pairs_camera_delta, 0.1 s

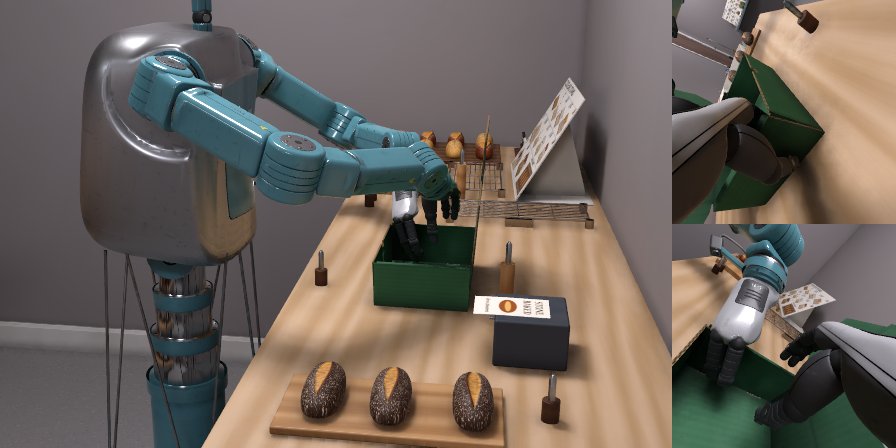R 205 2 1765, 13 82 56, 41 -55 72, 70, tips 15 4 124, 21 89 126, 4 89 126. L 160 54 1833, 31 93 20, 18 -27 95, 4, tips 16 -38 123, 21 -57 124, 5 -57 123. Base. Camera 593, 0 -96 -28

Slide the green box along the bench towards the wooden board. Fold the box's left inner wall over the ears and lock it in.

R: position x=+5 y=-11 z=+12 rotation rx=+2.4 ry=-2.4 rz=-2.4 grip=-1 thumb thumb_x=+0 thumb_y=+0 thumb_z=+0 index index_x=+0 index_y=+0 index_z=+0 middle middle_x=+0 middle_y=+0 middle_z=+0 | L: position x=+0 y=+3 z=+1 rotation rx=+0.2 ry=-0.1 rz=+0.1 grip=-4 thumb thumb_x=+2 thumb_y=-18 thumb_z=-7 index index_x=-1 index_y=+11 index_z=-5 middle middle_x=+0 middle_y=+9 middle_z=-5 | base forward=+0 left=+0 turn_left=+0.0
